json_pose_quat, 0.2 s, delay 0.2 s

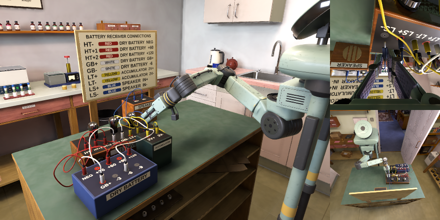R 669 308 122, 72 16 -68, -21 98 1, 10. Base. Camera -23 864 482, 68 -65 -35, -69 -73 1
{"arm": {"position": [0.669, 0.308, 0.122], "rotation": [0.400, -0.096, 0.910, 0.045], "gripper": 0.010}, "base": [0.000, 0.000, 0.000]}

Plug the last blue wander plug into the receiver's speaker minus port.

{"arm": {"position": [0.668, 0.308, 0.121], "rotation": [0.398, -0.097, 0.911, 0.044], "gripper": 0.008}}
